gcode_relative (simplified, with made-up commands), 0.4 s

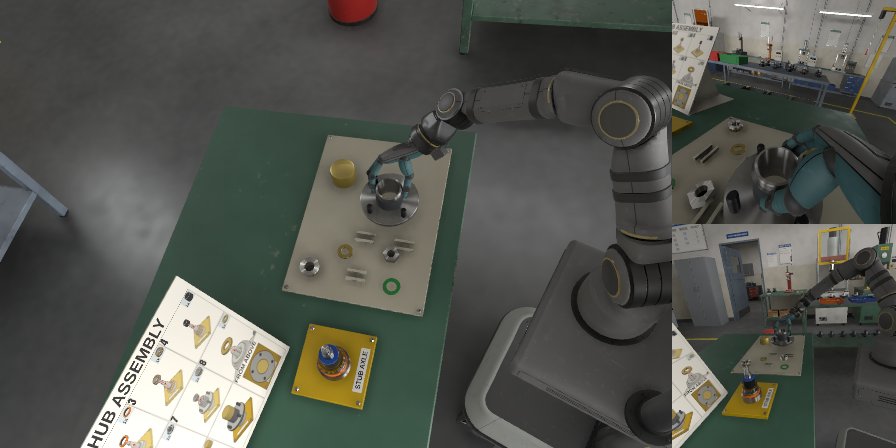R 534 -1 87, -13 57 -81, 97 22 0, 49, tips 9 8 104, 20 70 106, 4 70 105. Base. Camera 201 484 1059, 35 -33 -88, -84 -52 -14

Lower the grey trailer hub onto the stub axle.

G91 G1 X-16.9 Y85.3 Z32.7 A0.0 B0.0 C0.0 S34.2
M100 (thumb) 1.5 0.7 -0.3
